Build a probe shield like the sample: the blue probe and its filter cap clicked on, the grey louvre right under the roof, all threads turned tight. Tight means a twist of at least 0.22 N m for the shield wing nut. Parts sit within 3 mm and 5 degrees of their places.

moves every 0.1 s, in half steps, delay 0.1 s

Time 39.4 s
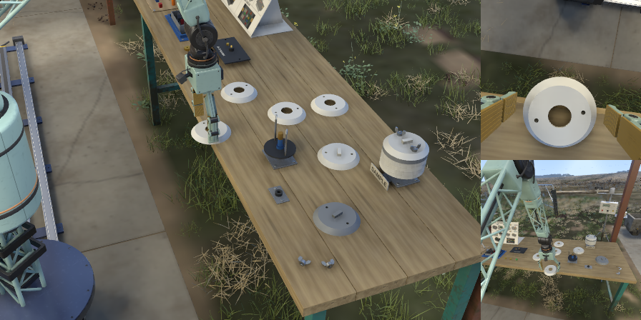C540 R476796646501600500465500594148e437600634

R491526498
R498520500500500502500
R500510500
hold
hold
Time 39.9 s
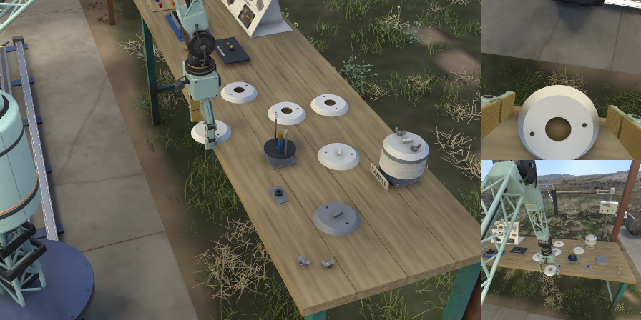C540 R475801646500600500465500594148e440604635

hold
R500502500500500500460
R500500500500500500460
R500500500500500500460
hold
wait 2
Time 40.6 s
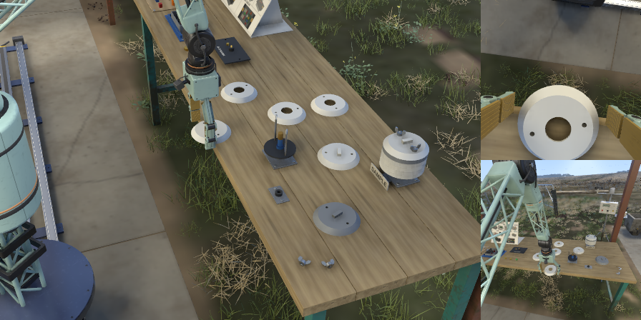C540 R475801646500600500465500594148e440604635

R500500500500500500460
R500500500500500500460
R500500500500500500490
R500500500500500500490
R500498500500500500490
R502484500
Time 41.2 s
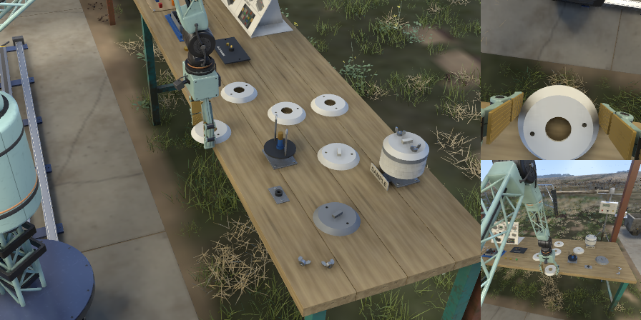C540 R475801646500600500465500594125e440604635

R506468497
R518450488500506500500
R537436481500512502500
R550424472500514502500
R557420469500516500500
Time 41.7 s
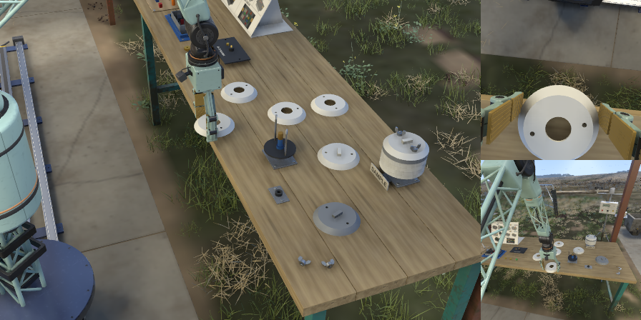C540 R479791643500600500470500595125e435597631

R559418466498518500500
R559418466498518500500
R559418466498518500500
R561418466500516498500
R564428463500516498500
